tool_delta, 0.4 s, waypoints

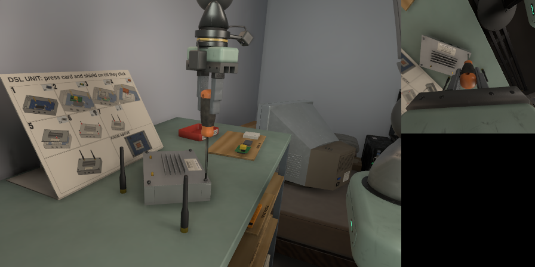R 22 102 567, 0 100 0, 61 0 -79, 31. Base. Camera 322, 1 28 96, 100 -4 0

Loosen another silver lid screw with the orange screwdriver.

R500500506500501476491
